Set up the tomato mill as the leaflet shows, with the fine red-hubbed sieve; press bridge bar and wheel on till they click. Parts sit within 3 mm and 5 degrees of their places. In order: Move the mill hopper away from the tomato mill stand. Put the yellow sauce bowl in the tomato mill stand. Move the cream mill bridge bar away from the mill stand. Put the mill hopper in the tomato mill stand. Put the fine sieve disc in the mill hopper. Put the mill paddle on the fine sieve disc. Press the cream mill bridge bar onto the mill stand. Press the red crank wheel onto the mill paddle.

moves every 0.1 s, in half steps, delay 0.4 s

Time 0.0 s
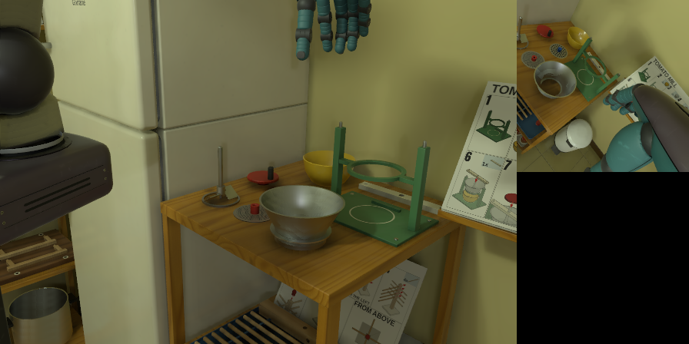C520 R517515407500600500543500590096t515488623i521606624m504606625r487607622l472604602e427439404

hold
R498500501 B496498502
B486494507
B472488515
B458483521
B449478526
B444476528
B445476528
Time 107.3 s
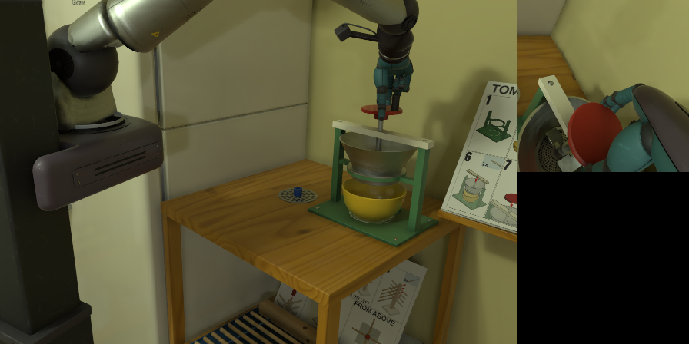C520 R566557511502600503528497596083t515501625i524600626m506598625r489543556l478542551e497480426

R497504497
R497510499t500511501i500496501m500493500
Rt500501500i500499500m500499500
Rt500498500i500502499m500502500
Rt500497500m500504500
Rt500497500m500505500
hold
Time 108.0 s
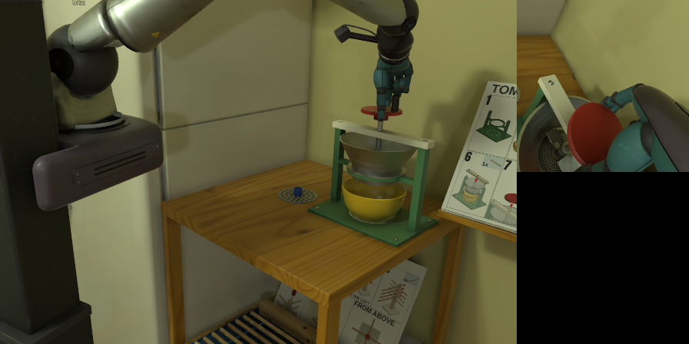C520 R566558511502600503528496596085t515500625i523600626m506598625r489543556l478542551e497480425

hold
Ri500504499
hold
hold
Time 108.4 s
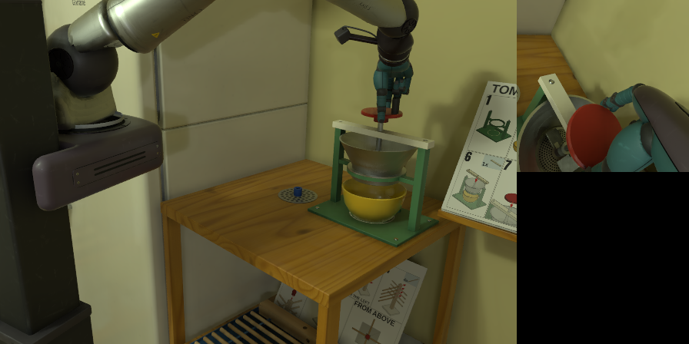C520 R566558511502600503528497596091t514495624i523599626m506603625r489543556l478542551e497481425

Rt500497500i500502499r500500503l500499501
Rt501496500i501500500r500498506l501498505
Rr500499503l500499504
Rr500498505l501499506
R497490497t500497499i500505498m500503500r500499504
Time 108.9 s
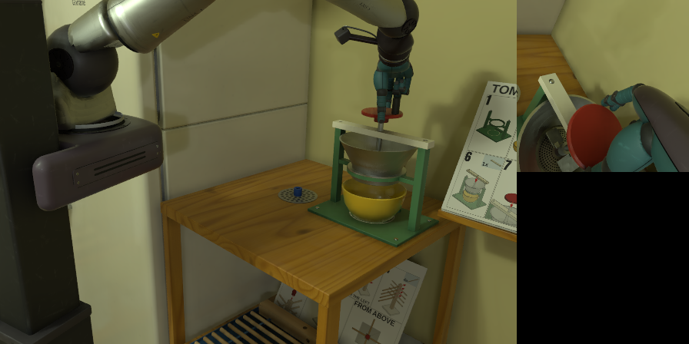C520 R566558511502600503528497596094t514494624i523603625m506604625r489543556l478542551e498481426

R497476497r501498503l501499504
R497458497r500500502
R496440500r500500502
R484434503
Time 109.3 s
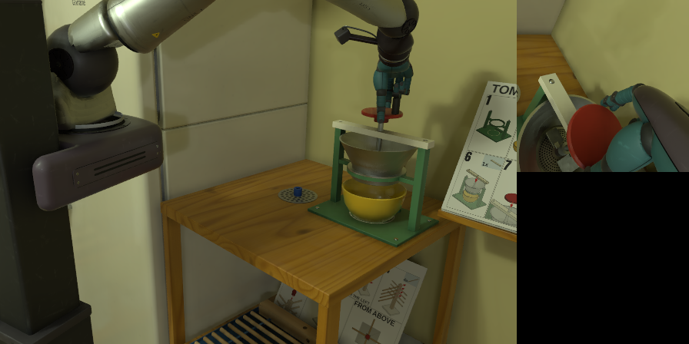C520 R566558511502600503528497596096t515491624i524601626m506604625r490541561l478540556e498481426

R459438512500498500500
R431448522500496500500
R405450532
R386452538
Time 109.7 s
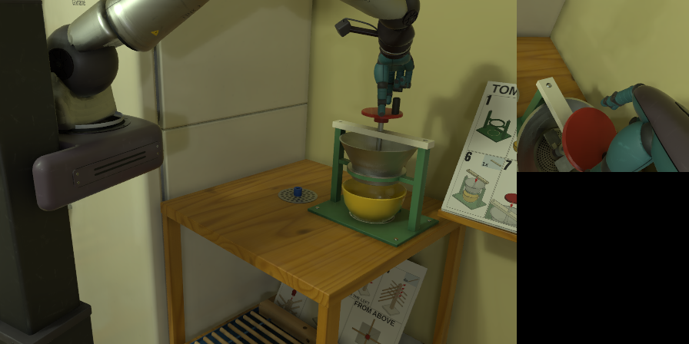C520 R566553510502600503528497596096t515488623i523602626m506607625r490540565l479539560e496479426

R376450542
R375452543
R384456539
R401462533500502500500
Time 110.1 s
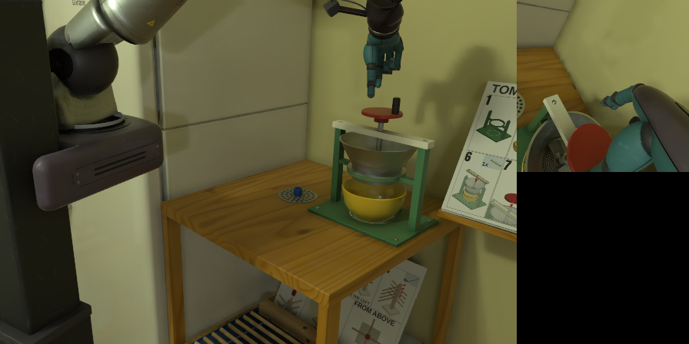C520 R558545513502600503526497596096t515488623i523602626m506607625r490540566l479539560e491471426

R424472525e455462507
R448480517
R471488509501502502500
hold
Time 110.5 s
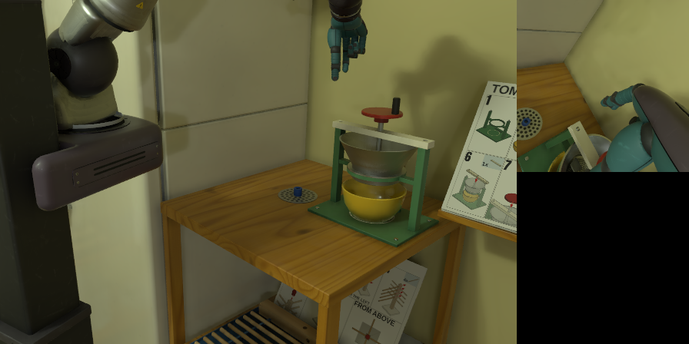C520 R539537520503600503526497596096t515488623i523602626m506607625r490540566l479539560e479459427

hold
hold
hold
hold
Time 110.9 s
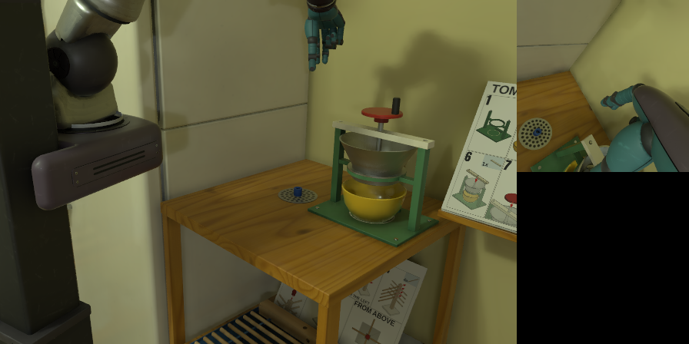C520 R530533524503600503527497596096t515488623i523602626m506607625r490540566l479539560e473454428

hold
R499500498
hold
hold
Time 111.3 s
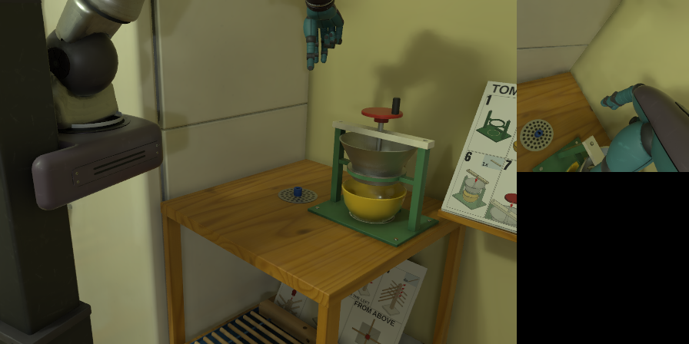C520 R529533524502600503528497596096t515488623i523602626m506607625r490540566l479539560e473454428

hold
hold
hold
hold
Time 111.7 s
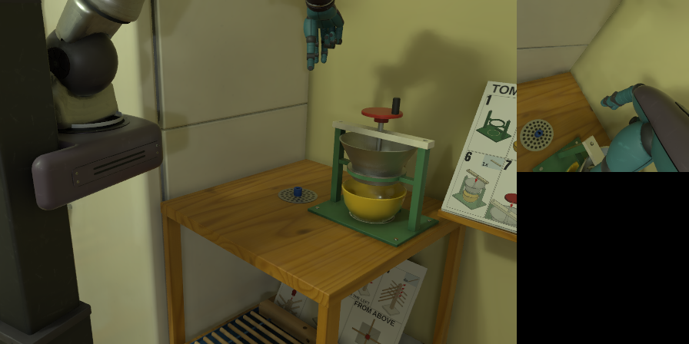C520 R529533524502600503528497596096t515488623i523602626m506607625r490540566l479539560e473454428

hold
hold
hold
hold
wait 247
done
